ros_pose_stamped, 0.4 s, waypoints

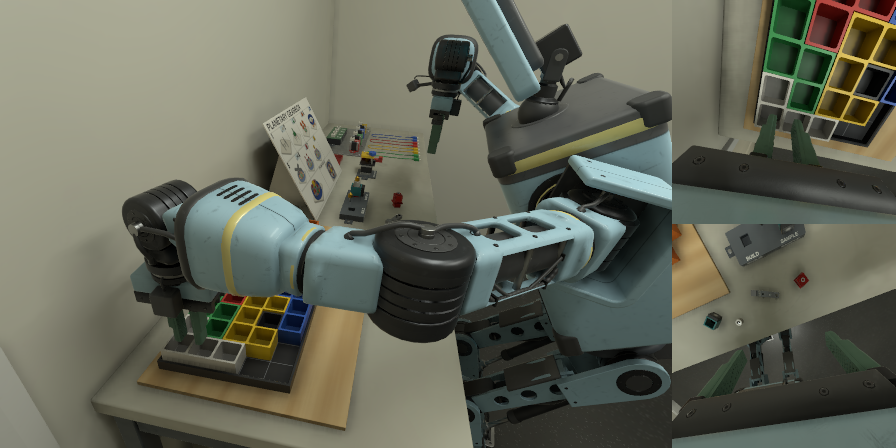R 330 -157 1039, 0 0 -100, 0 -100 0, 110. L 607 500 869, 0 -1 -100, -98 -18 0, 22. Base. Camera 297 796 1290, 25 -83 -49, -94 -32 6
right_pose: {position: {x: 0.3297, y: -0.1572, z: 1.0388}, orientation: {x: -1.000, y: 0.000, z: 0.000, w: 0.000}}
right_gripper: {position: 0.1100}
left_pose: {position: {x: 0.6066, y: 0.4998, z: 0.8685}, orientation: {x: 0.769, y: -0.639, z: 0.004, w: 0.003}}
left_gripper: {position: 0.0217}
base: {forward: 0.0000, left: 0.0000, turn_left: 0.000}

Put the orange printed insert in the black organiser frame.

left_pose: {position: {x: 0.6014, y: 0.3831, z: 0.8815}, orientation: {x: 0.886, y: -0.464, z: 0.005, w: 0.004}}
